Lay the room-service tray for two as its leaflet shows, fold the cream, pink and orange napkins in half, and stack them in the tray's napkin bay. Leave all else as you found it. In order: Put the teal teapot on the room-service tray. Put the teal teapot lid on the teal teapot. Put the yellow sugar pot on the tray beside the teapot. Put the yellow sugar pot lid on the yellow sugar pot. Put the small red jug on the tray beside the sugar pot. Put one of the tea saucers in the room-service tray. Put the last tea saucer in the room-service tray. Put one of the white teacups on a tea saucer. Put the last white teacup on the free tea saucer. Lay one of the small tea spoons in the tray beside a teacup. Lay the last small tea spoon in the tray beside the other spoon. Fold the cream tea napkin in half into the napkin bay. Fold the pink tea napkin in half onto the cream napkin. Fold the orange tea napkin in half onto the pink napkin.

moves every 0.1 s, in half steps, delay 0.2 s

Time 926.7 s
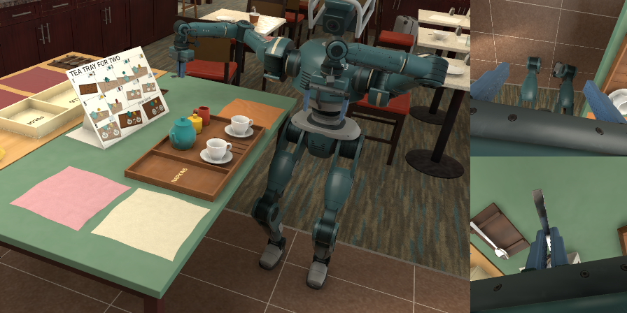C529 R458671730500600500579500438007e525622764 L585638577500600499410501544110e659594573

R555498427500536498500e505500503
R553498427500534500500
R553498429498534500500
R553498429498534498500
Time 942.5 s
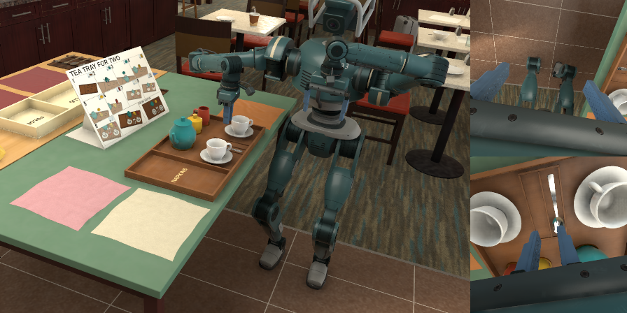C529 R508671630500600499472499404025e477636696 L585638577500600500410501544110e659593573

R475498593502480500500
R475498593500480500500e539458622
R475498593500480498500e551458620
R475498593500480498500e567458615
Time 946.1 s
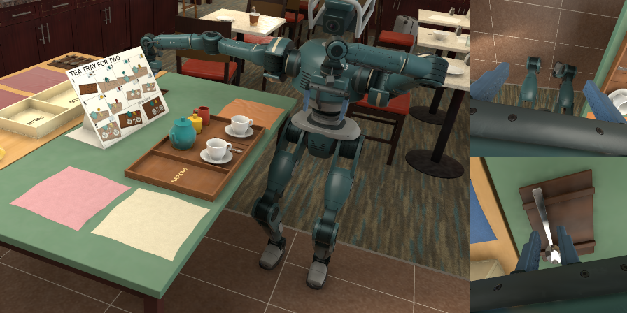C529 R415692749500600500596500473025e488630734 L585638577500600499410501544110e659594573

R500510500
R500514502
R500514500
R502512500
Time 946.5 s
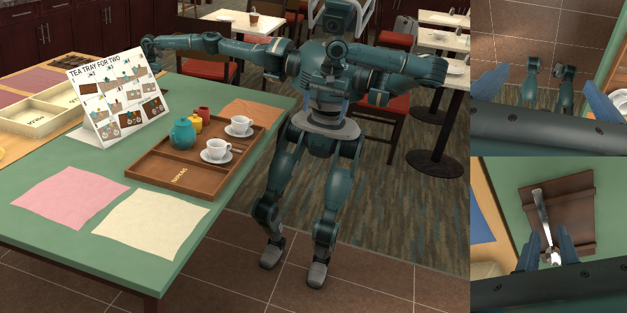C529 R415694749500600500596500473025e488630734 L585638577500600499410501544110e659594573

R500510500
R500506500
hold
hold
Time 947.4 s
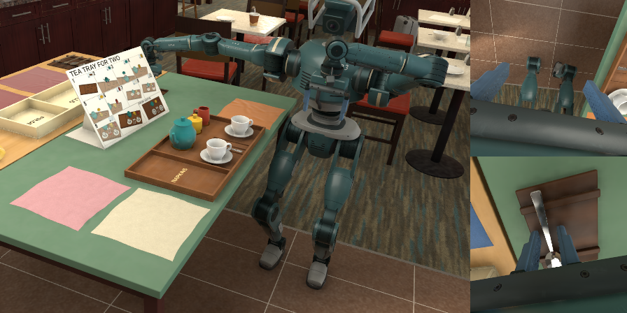C529 R415697749500600500596500473025e488631734 L585638577500600499410501544110e659594573

hold
hold
hold
R500500500500500500495
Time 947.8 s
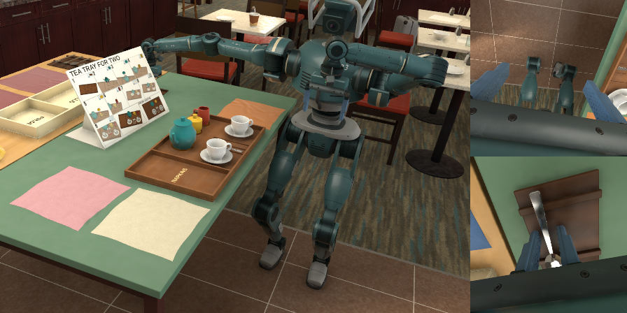C529 R415698749500600500596500473025e488631734 L585638577500600499410501544110e659594573

hold
R500500500500500500495
hold
R500500500500500500495
hold
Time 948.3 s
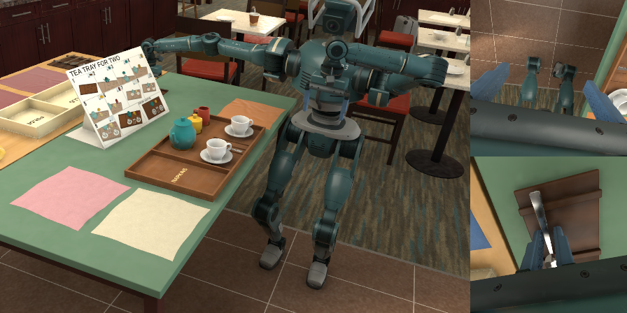C529 R415698749500600500596500473016e488631734 L585638577500600499410501544110e659594573

R500500500500500500497
hold
R500500500500500500497
hold
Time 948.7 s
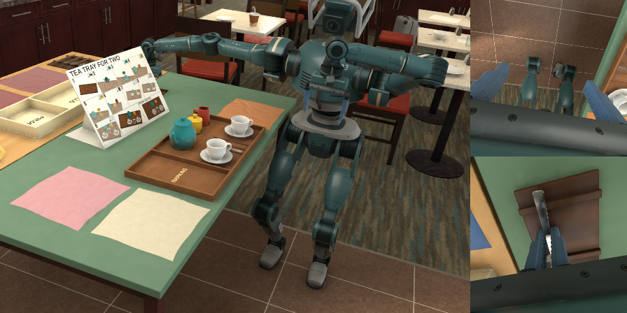C529 R415698749500600500596500473008e488631734 L585638577500600499410501544110e659594573

hold
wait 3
R502492500
R504480499
R508462500
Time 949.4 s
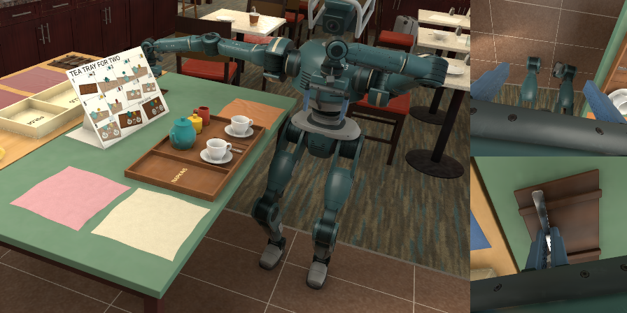C529 R415698749500600500596500473007e488631734 L585638577500600499410501544110e659594573

R512448500
R519434498
R528426491500502500500
R548434485500510500500e550486557
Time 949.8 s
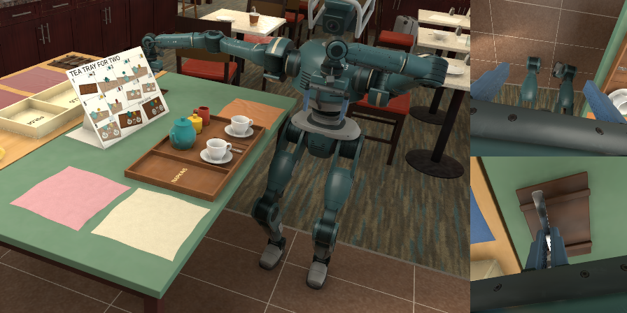C529 R417690749500600500596500473007e491628738 L585638577500600499410501544110e659594573

R566452476498518498500e562486559
R575470470498522498500e566486556
R582482465500522498500e569494552
R582488465498522500500
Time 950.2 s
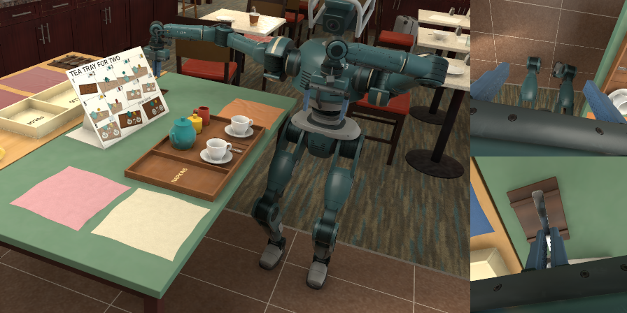C529 R427676745500600500594500466007e502624750 L585638577500600499410501543110e659594573

R582490465498522498500
R582490459498522498500
R578492454498524498500
R571494449498528498500e538498516
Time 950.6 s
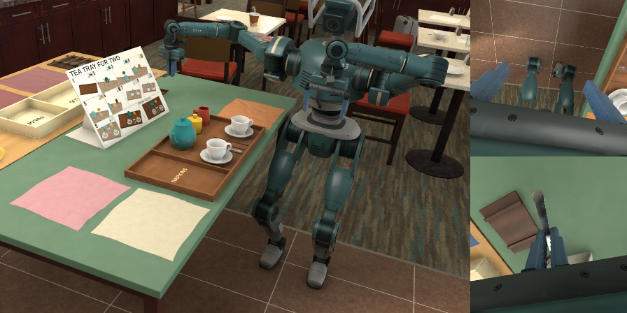C529 R447672737499600501586501449007e520621762 L585638577500600499410501544110e659593573

R565496442498532498500e530500512
R560498434498532498500e519502508
R554498431498532498500
R553500429498534498500
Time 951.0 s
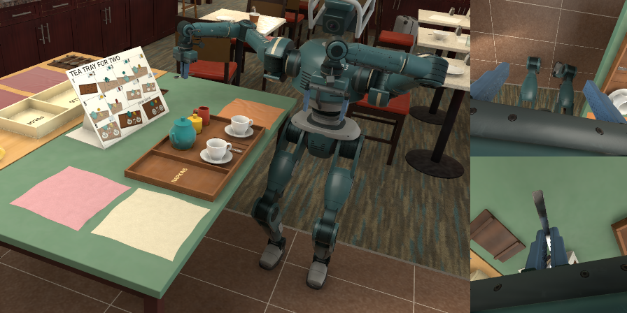C529 R462670726499600501573501432007e527621765 L585638577500600499410501544110e659593573

R553500429498534498500
R553498429498534498500e491494496
R551498429500534500500e481498492
R551498429500534500500e474500489
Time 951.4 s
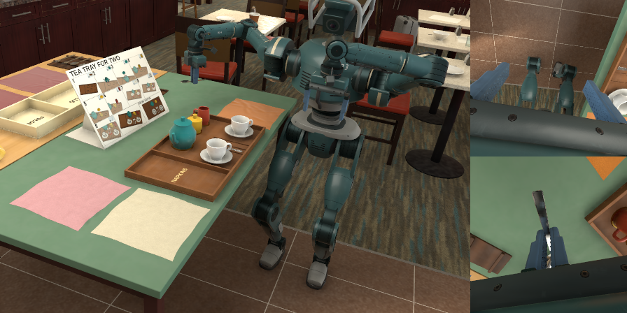C529 R474670711500600500554500416007e526619764 L585638577500600499410501544110e659594573

R552496431498534500500
R551498431498534498500
R549498428500534498500
R545500425500530500500
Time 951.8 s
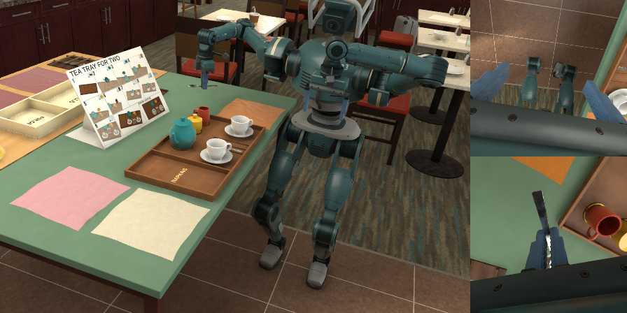C529 R484669697499600500534500406007e522618762 L585638577500600499410501544110e659594573

R542500423500528500500
R536500420500526498500e416514440
R533502417500522498500
R529504416498522500500
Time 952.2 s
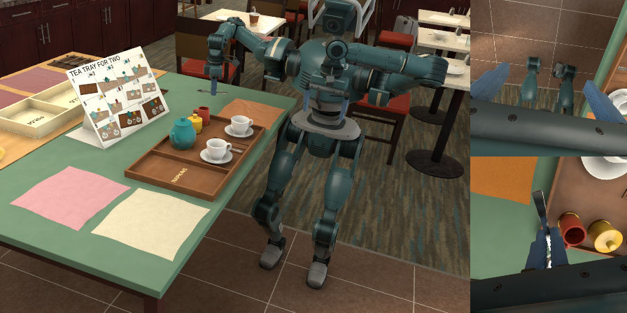C529 R495669679500600500509500400007e504618751 L585638577500600499410501544110e659594573

R529504416500522500500
R529502414500522500500
R531502414500522500500
R531502416500522500500
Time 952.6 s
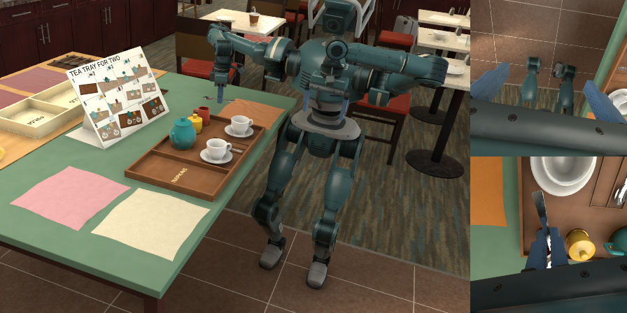C529 R501670663500600500495500400007e490622736 L585638577500600499410501544110e659594573

R531504416500522500500
R531508416500524502500
R530518420500524502500
R523540437498516500500
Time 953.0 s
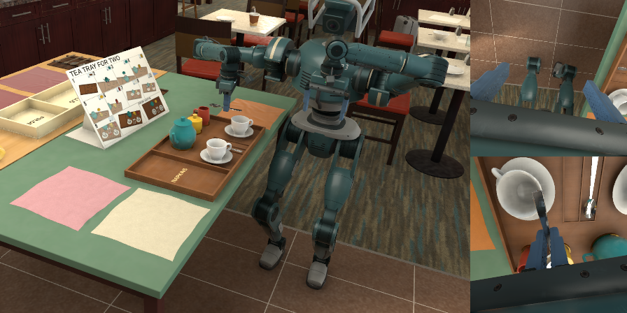C529 R509671642500600501476501403007e477635704 L585638577500600499410501544110e659593573

R514562460498508500500e500520467
R506568481
R501560494
R500544500500500500500
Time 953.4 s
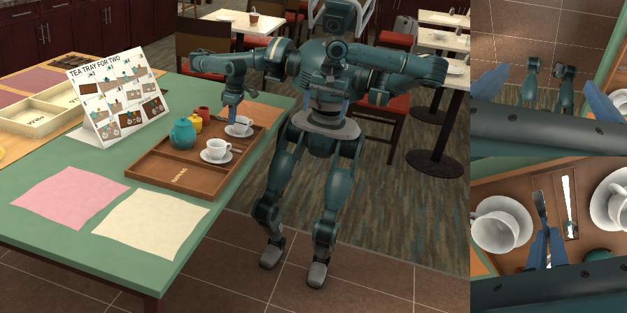C529 R514681630500600500466500406007e477640693 L585638577500600499410501544110e659594573

R500528502
R500514500
hold
hold
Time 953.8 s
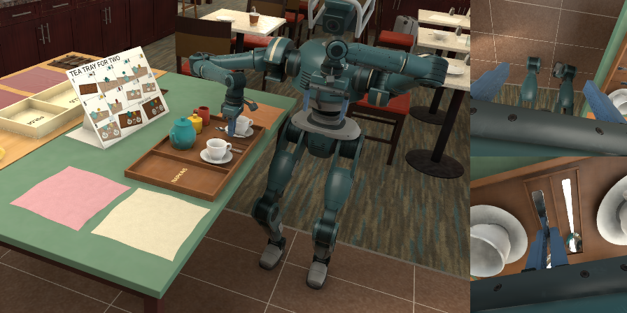C529 R514689630500600500466500406007e477642694 L585638577500600499410501544110e659594573

hold
R500504502
R500508502
R500514500
R500518500
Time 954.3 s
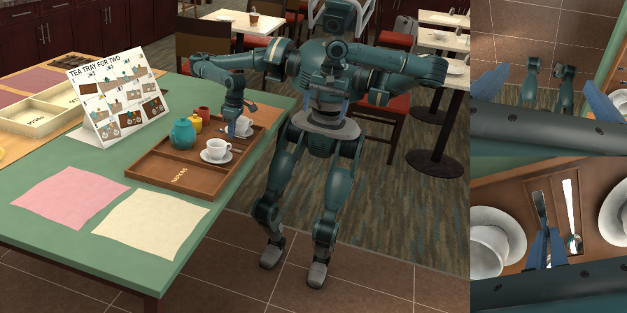C529 R514690630500600500466500406007e477642695 L585638577500600499410501544110e659594573

R502520500
R502520500
R500516500
R500512500
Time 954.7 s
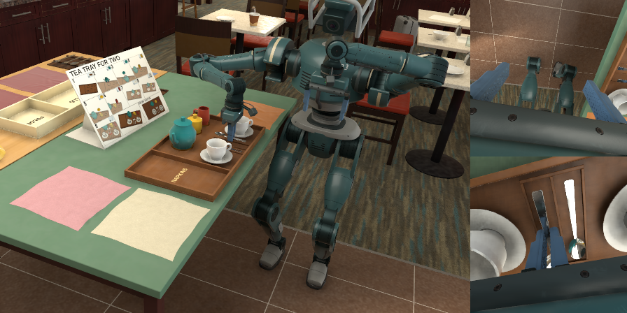C529 R514694630500600500466500406007e477644695 L585638577500600499410501544110e659594573

hold
hold
hold
R500500500500500500511
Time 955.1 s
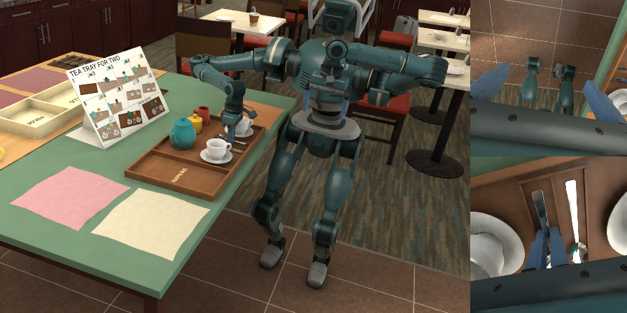C529 R514696630500600500466500406007e478644695 L585638577500600499410501544110e659594573

hold
hold
hold
hold
hold
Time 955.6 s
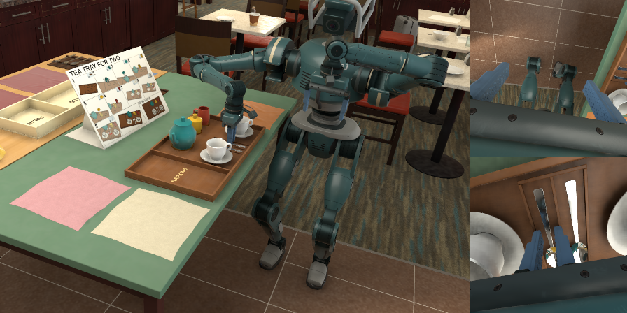C529 R514696630500600500466500406018e478644695 L585638577500600499410501544110e659594573

R500492500
R500482500
R500470500
R500462500
R500454500
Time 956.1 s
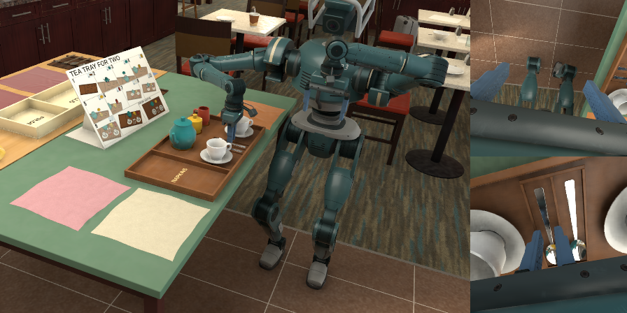C529 R514694630500600500466500406018e478644695 L585638577500600499410501544110e659594573

R500450500
R500450500
R500456500
R500468500
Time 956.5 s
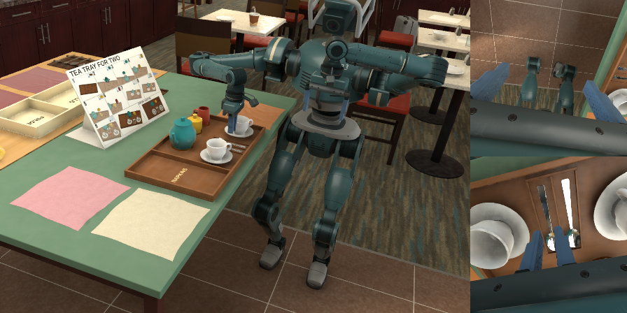C529 R514682630500600500466500406018e477641694 L585638577500600499410501544110e659594573

R500480500
hold
R500498500
hold
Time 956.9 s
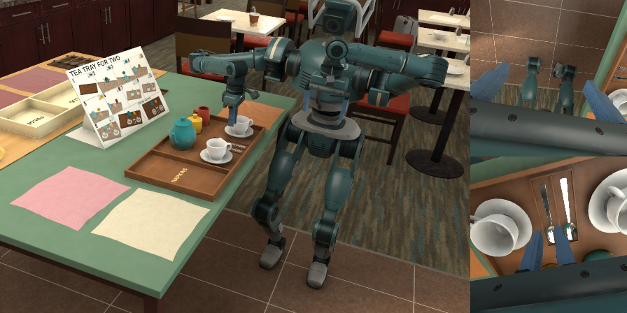C529 R514677630500600500466500406018e477639693 L585638577500600499410501544110e659594573

hold
R500494500 L504502501500496500500
R502488498 L510506502500490500494
R502478498 L518512502500482500500
R505470497 L524516501500476500494
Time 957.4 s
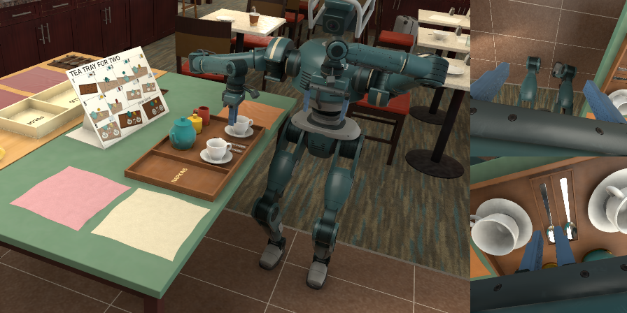C529 R514676630500600500466500406018e477639692 L586639577500600499408501540106e660594573

R507464497 L530518502500470500500
R509464496e496478487 L532520504500468500495
R515468495e497470485 L534520505500466500500
R522472492500500500504e498472479 L536522503500466500496
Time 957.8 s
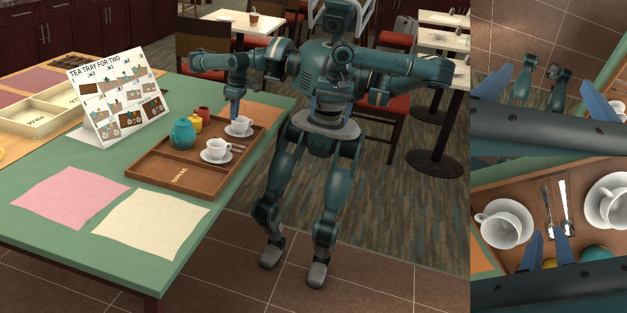C529 R515669629500600500466500406018e477638690 L591642578500600499403500523096e664595573

R533480486500502500500e500478467 L534520503500468500500
R544486482500502500507e503476456 L530518502502468500495
R555494478500502500500e509470447 L528516504502466500500
R562500478500504500504e511466443 L530520504500466498496
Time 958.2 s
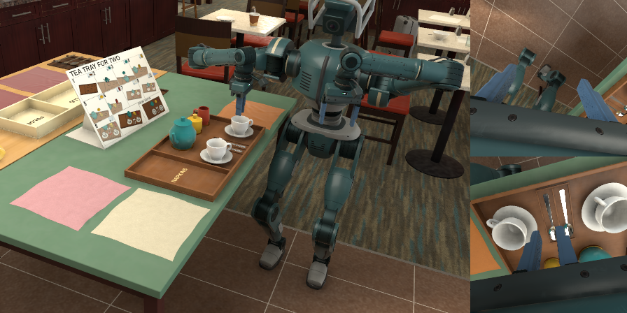C529 R523664626500600500465500406027e477630682 L599647578500600499400500495086e674596574

R564502476e513462444 L530520502500468500500
R564502476500504500504e518464440 L532520502500468500496
R564500476 L532518502500466500500
R564502476500502498504e527474438 L532518504500468500496
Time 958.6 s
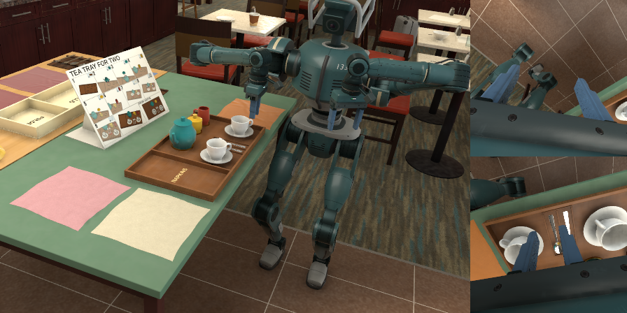C529 R536664621499600500463500407035e480622669 L606651579500600500405500469078e681598575

R560502477e531426457 L528518504500470500500
R555500480498502500500e544374476 L526516503500472500500
R555500480498504500504e560356483 L528516504500472498496
R558500477e578370477 L530518502500470498500
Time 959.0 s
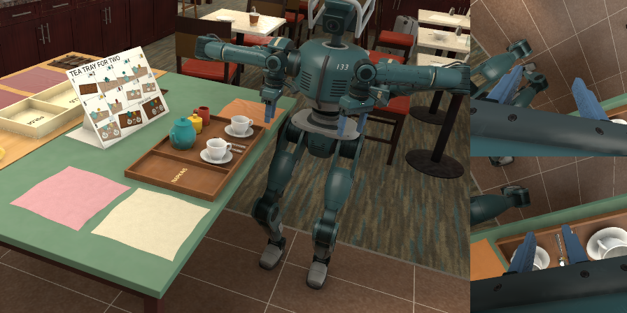C529 R550664617500600500462500408039e488606658 L612655580500600500415500448074e687600577

R560500473500504500505e587394471 L532520502500468500495
R562502474500504500500e590418469 L532520502500468500500
R564502476498504500504e585438470 L532520502500468500496
R564500476e581454471 L532520502500466500500
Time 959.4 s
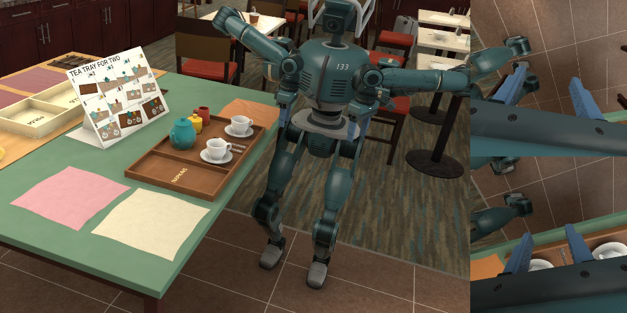C529 R563665611500600500459500409048e507582652 L619660581500600500430500429065e694603579

R562500478500502500503e577466472 L530518504500468500497
R557502479500502500500e570476477 L528516504500472500500
R546502483498502498500e555486482 L522514502500476500500
R533500488498502498500e535492489 L516510501500484500500
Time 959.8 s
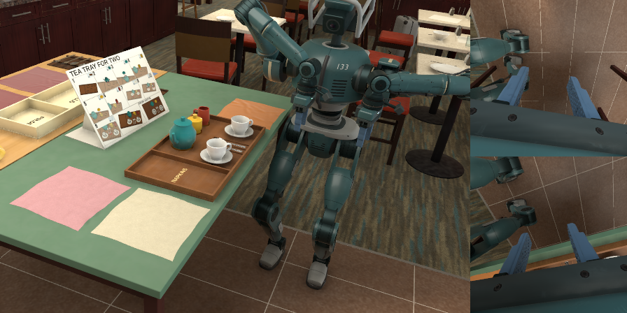C529 R577665607499600500457500410055e524574646 L626664582500600500449500414058e701606582

R518500493e520496494 L508506500500490500500
hold
R502500500
hold
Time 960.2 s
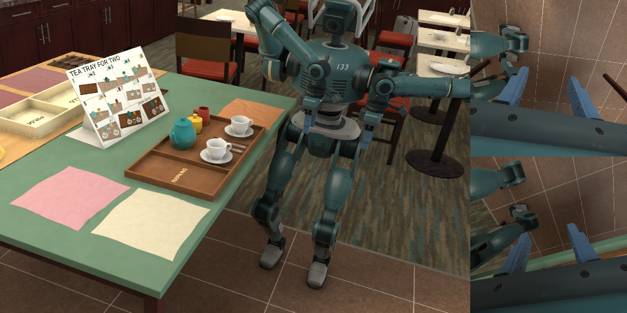C529 R581665605500600500456500410055e529573645 L628665582500600500456500410058e703608583

hold
B502501500
B510502500
B522504500
B534506500
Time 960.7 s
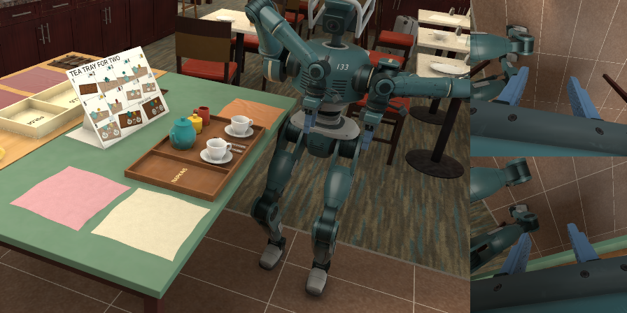C529 R581665605500600499456499410055e529573644 L628665581500600500456500410058e703608583

B543508500
B551510500
L500500500 B557511501
B561511501
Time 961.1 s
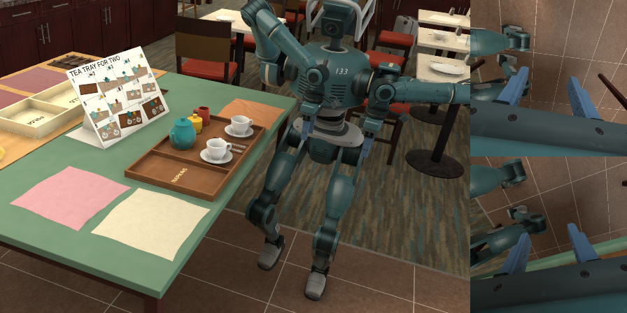C529 R577665589500600499456499410055e525573631 L624665566500600500456500410058e699608570

B564512500
B564512500
B561512500
B556510501
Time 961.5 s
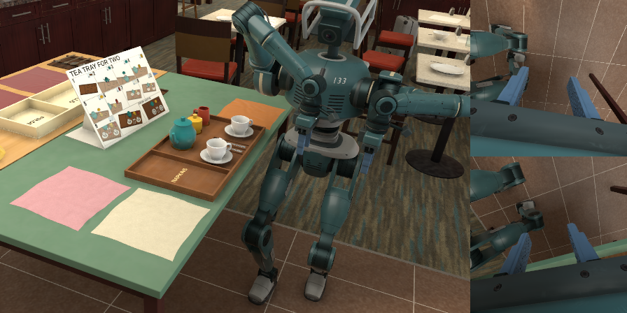C529 R570665562500600499456500410055e518573605 L616665539500600500456500410058e692608544

B550509501
B542508500
B532506500
B521504500
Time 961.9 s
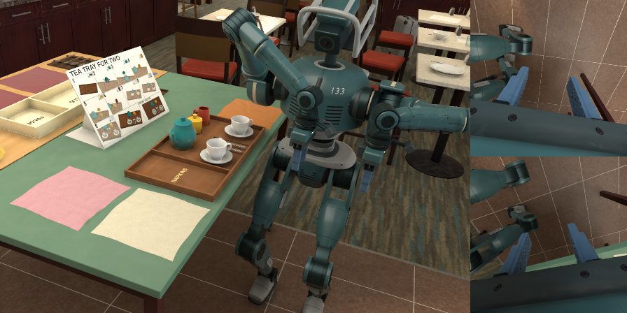C529 R563665538500600500456500410055e511573580 L610665515500600500456500410058e685608520

B510502500
B505502496
B508506486
B516511473
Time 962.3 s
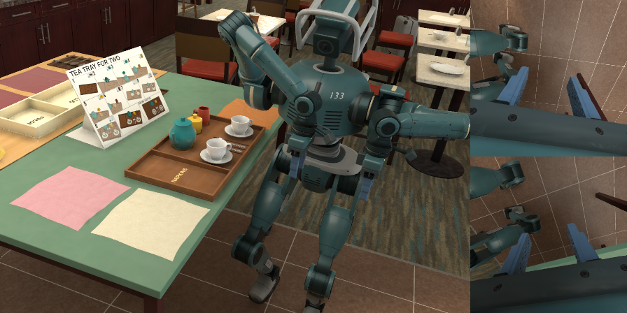C529 R561665530500600500456500410055e509573570 L608665507500600500456500410058e683608509

R499502496 B525515461
B532519450
B538523441
B543526434
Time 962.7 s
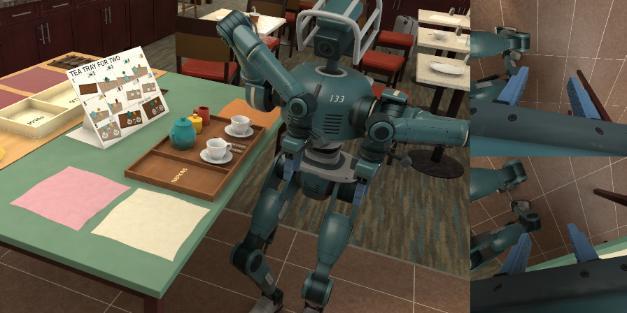C529 R555665524500600499448499415055e507573569 L600665497500600500448500414058e676608495

B546527429
B548527425
B548527425
B547527427
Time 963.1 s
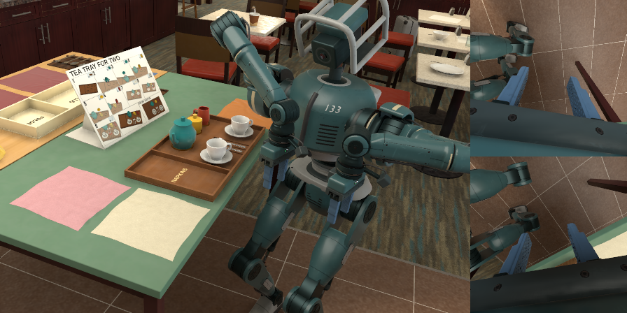C529 R540665511500600499432500427055e503573565 L579665475500600500432500427058e654608459

B545526431
B541524436
B535521444
B529517454
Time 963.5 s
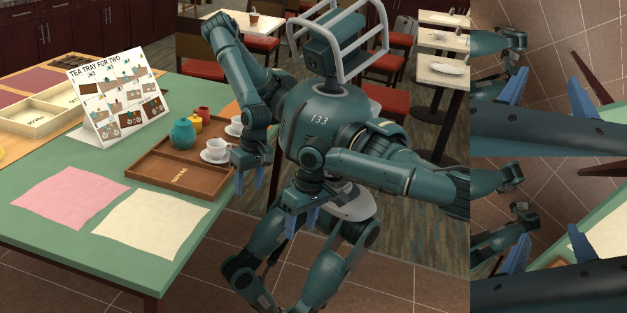C529 R522665500500600499417500444055e497573561 L551665457500600500417500444058e620608425

B522513465
B514509477
B506504489
B502502493
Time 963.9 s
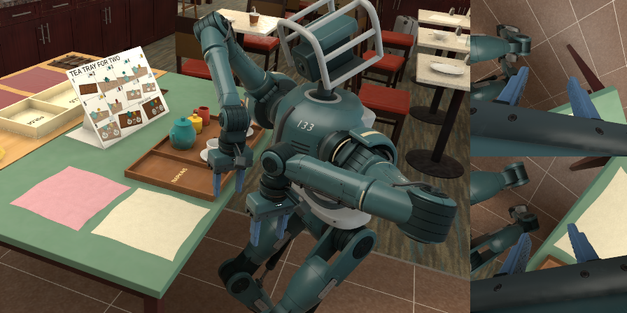C529 R509665496500600500410500456055e492573560 L532665449500600500410500456058e592608405

B503503488
B507506477
B511509465
B514511455
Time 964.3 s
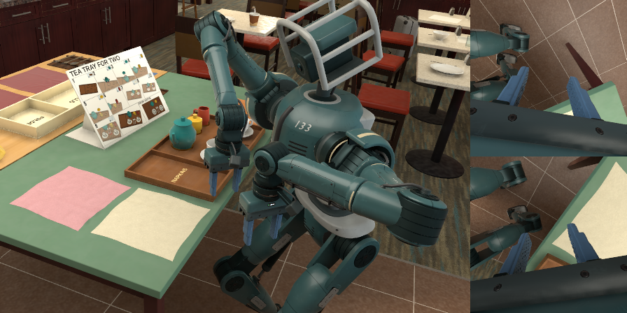C529 R507665497500600499409499458055e492573561 L529665450500600500409500458058e589608404

B517513446
B519515439
B521516433
B523517428
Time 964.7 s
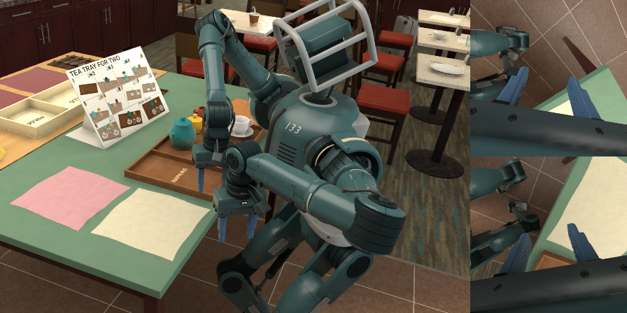C529 R498665500500600499404499472055e492573565 L513665450500600500404500472058e568608397

B524518424
B524518422
B524518422
B524518424
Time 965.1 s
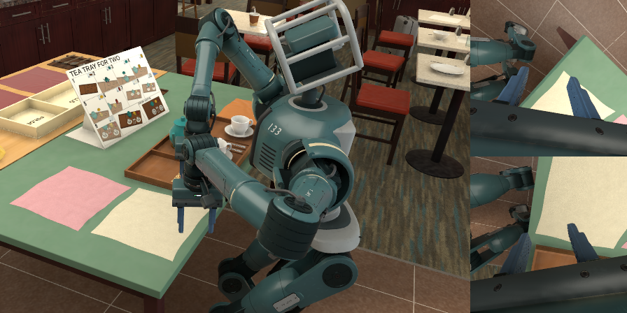C529 R484665509500600500400500497055e495573574 L486665457500600500400500497058e522608391

B523517427
B522516431
B520515437
B517513444
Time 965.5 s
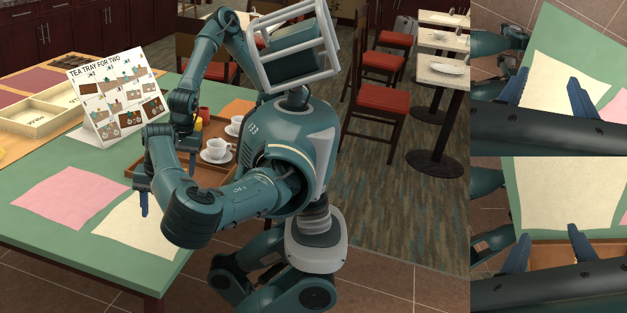C529 R475665518500600500401500517055e498573579 L466665467500600500401500517058e493608394

B514511452
B511509461
B509507472
B505505483
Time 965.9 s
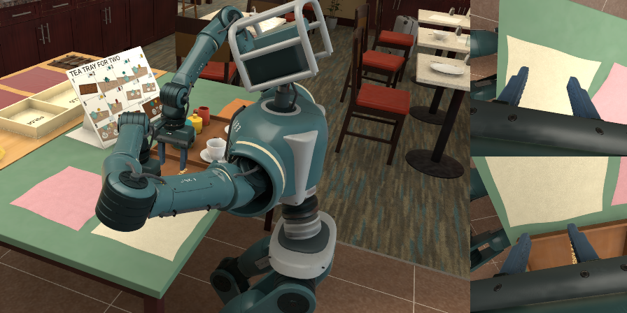C529 R469665528500600500406500534055e503573584 L451665479500600500406500534058e460608405

hold
hold
hold
hold
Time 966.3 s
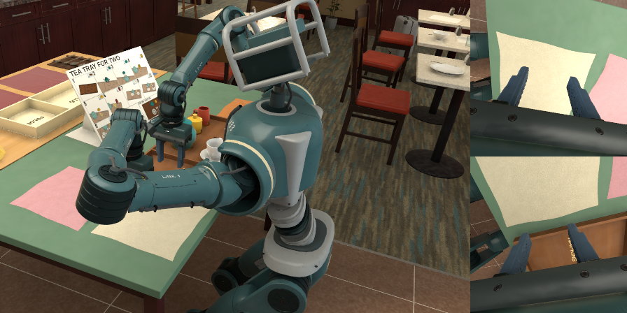C529 R468665529499600500407500537055e504573584 L449665481500600500407500537058e456608406

hold
R500510500 L500510500
R500522500 L502522500
R500538502e489504484 L502538500
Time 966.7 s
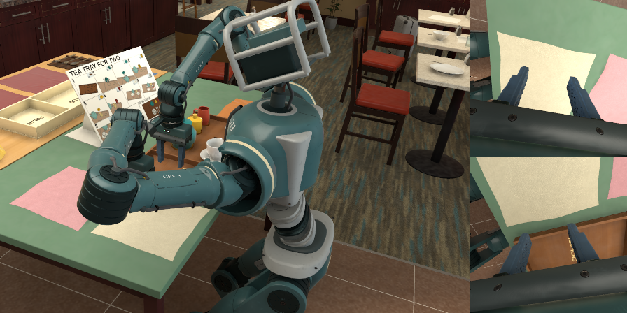C529 R468666529499600500407499537055e504573584 L449666481500600500407500537058e456608406

R500552502500498500500e485506475 L500552500500498500500
R500562502e480510469 L502562500
R500568502500498500500e476514467 L502568502500498500500
R500568502500498500500e473516462 L502570502500498500500
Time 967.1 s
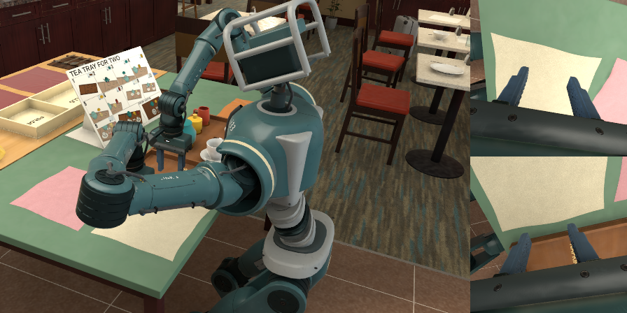C529 R468677530500600500407500536055e500575579 L449677481500600500407500536058e454611407

R500568502500498500500e473518460 L502568500
R500564502500498500500e475522462 L502562500500498500500
R498556502e478522467 L502556500
R498542502 L502542502
